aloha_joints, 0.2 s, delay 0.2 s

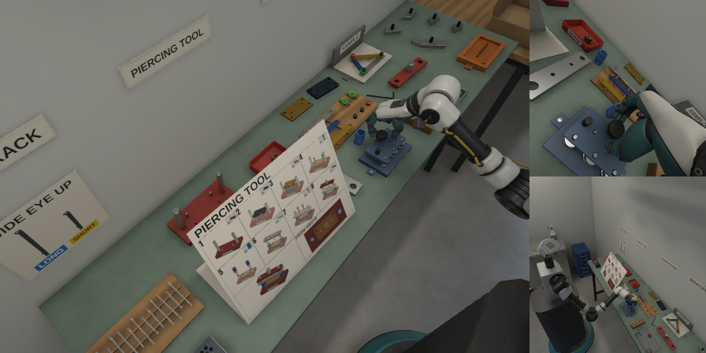R joints 29 36 95 38 -84 -2, 547 -421 75, -1 -1 -100, 100 9 -1, 37, tips 15 21 124, 24 72 125, 6 73 125, -10 40 62, -21 39 58. Torso joints 337. Base. Camera 384 379 917, 35 -46 -82, -81 -58 -2
[0.510, 0.628, 1.653, 0.667, -1.471, -0.031, 0.38, 0.015, 0.021, 0.124, 0.024, 0.072, 0.125, 0.006, 0.073, 0.125, -0.010, 0.040, 0.062, -0.021, 0.039, 0.058, 0.337, 0.000, 0.000, 0.000]

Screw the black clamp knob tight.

[0.748, 0.659, 1.292, 1.096, -1.672, -0.871, 0.29, 0.015, 0.026, 0.124, 0.024, 0.068, 0.125, 0.006, 0.069, 0.125, -0.010, 0.040, 0.066, -0.021, 0.040, 0.059, 0.337, 0.000, 0.000, 0.000]
